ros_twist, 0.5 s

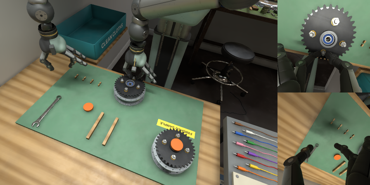R 466 -391 145, -1 0 -100, -64 77 0, 58, tips 0 -39 145, 23 103 129, 0 37 146, -23 101 131. L 342 -93 101, 0 0 -100, 18 -98 0, 9, tips 0 13 145, 23 -102 130, 0 -14 147, -23 -98 133. Base. Camera 869 66 626, -64 -15 -76, -34 94 10

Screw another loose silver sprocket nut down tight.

right_twist: {linear: {x: 0.000, y: 0.000, z: 0.000}, angular: {x: 0.00, y: 0.00, z: 0.00}}
right_gripper: {position: 0.058}
right_thumb: {thumb_x: 0.000, thumb_y: 0.000, thumb_z: 0.000}
right_index: {index_x: 0.000, index_y: 0.000, index_z: 0.000}
right_middle: {middle_x: 0.000, middle_y: 0.000, middle_z: 0.000}
right_ring: {ring_x: 0.000, ring_y: 0.000, ring_z: 0.000}
left_twist: {linear: {x: 0.000, y: 0.000, z: 0.000}, angular: {x: 0.01, y: 0.00, z: 0.01}}
left_gripper: {position: 0.000}
left_thumb: {thumb_x: 0.000, thumb_y: -0.029, thumb_z: -0.017}
left_index: {index_x: 0.000, index_y: 0.022, index_z: 0.019}
left_middle: {middle_x: 0.000, middle_y: 0.042, middle_z: -0.027}
left_ring: {ring_x: 0.000, ring_y: 0.022, ring_z: 0.019}
cmd_vel: {linear: {x: 0.000, y: 0.000}, angular: {z: 0.000}}
